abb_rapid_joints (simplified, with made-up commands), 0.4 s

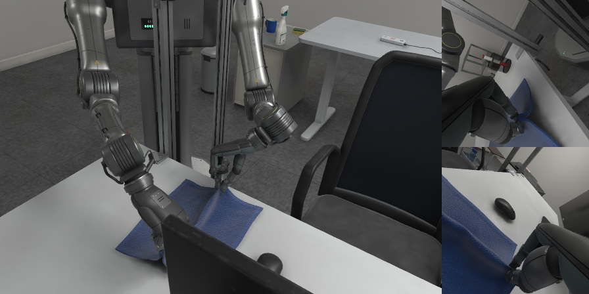R joints 58 2 41 28 -61 -45, 869 -54 804, 14 -8 -99, 62 79 3, 0, tips 18 43 149, 20 61 149, 7 54 74, -12 51 67, -26 50 61. L joints 36 8 81 59 -105 -110, 660 109 804, 35 -30 -89, 62 79 -2, 0, tips 17 -45 149, 19 -63 150, 7 -53 75, -12 -51 67, -26 -49 61. Torso joints 705. Camera 1438 -70 1482, -81 18 -56, 18 98 5
T_ROB_R: MoveAbsJ [58.3,1.9,40.9,27.5,-60.7,-44.9], v10, fine, tool0;
T_ROB_R: g_MoveTo 0.0;
T_ROB_R: Set_thumb [17.6,42.8,148.9];
T_ROB_R: Set_index [20.1,60.6,149.4];
T_ROB_R: Set_middle [7.5,53.8,74.4];
T_ROB_R: Set_ring [-12.0,51.1,66.6];
T_ROB_R: Set_little [-26.0,49.9,60.6];
T_ROB_L: MoveAbsJ [35.5,8.4,81.1,58.8,-105.1,-110.2], v10, fine, tool0;
T_ROB_L: g_MoveTo 0.0;
T_ROB_L: Set_thumb [17.3,-45.0,148.8];
T_ROB_L: Set_index [19.4,-63.4,150.1];
T_ROB_L: Set_middle [7.4,-53.2,74.6];
T_ROB_L: Set_ring [-12.0,-50.9,66.8];
T_ROB_L: Set_little [-26.0,-49.5,60.7];
Set_torso [704.6];

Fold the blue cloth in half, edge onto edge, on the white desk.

T_ROB_R: MoveAbsJ [55.3,2.8,59.7,26.0,-68.9,-40.0], v200, fine, tool0;
T_ROB_R: Set_thumb [21.6,81.1,132.0];
T_ROB_R: Set_index [27.3,23.9,129.1];
T_ROB_R: Set_middle [7.5,53.5,74.5];
T_ROB_R: Set_ring [-12.5,51.5,66.8];
T_ROB_R: Set_little [-25.5,49.9,60.7];
T_ROB_L: MoveAbsJ [39.8,11.3,88.0,65.9,-108.7,-100.2], v200, fine, tool0;
T_ROB_L: g_MoveTo 0.6;
T_ROB_L: Set_thumb [22.0,-83.2,131.1];
T_ROB_L: Set_index [27.2,-25.3,130.3];
T_ROB_L: Set_middle [7.4,-53.1,74.9];
T_ROB_L: Set_ring [-12.1,-51.2,66.6];
T_ROB_L: Set_little [-25.1,-48.6,61.3];
